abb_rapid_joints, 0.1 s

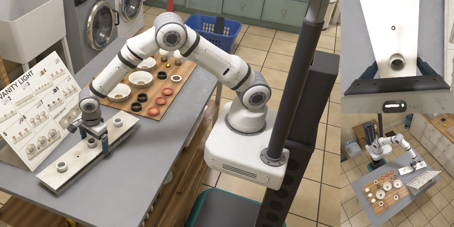R joints -32 46 91 -4 41 -43, 577 309 45, 5 -1 -100, 98 -21 6, 104. Torso joints 552. Base. Camera -62 1081 1015, 29 -71 -64, -92 -40 2
MoveAbsJ [-31.7,45.9,91.2,-3.6,40.7,-43.3], vmax, fine, tool0;
g_MoveTo 103.8;
Set_torso [552.0];
Set_base [0.0,0.0,0.0];

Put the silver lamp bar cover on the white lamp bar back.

MoveAbsJ [-31.7,46.2,91.4,-3.5,40.1,-43.3], vmax, fine, tool0;
g_MoveTo 90.0;
Set_base [0.1,0.0,0.0];
